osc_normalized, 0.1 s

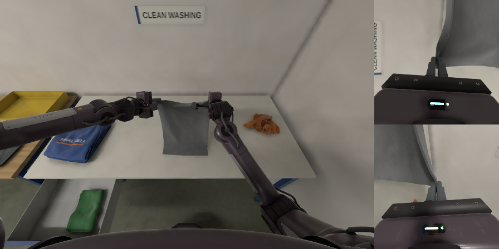R 669 -116 1181, 86 0 -52, 52 0 86, 3. L 670 142 1181, 78 -42 -46, -51 0 -86, 5. Base. Head 0 50. Camera 135 1 1645, 64 0 -77, 0 -100 0

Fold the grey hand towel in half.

[0.054, 0.003, -0.040, -0.001, 0.017, -0.003, 0.91, 0.048, 0.004, -0.042, -0.001, 0.023, -0.003, 0.87, 0.000, 0.000, 0.000, 0.000, 0.000]
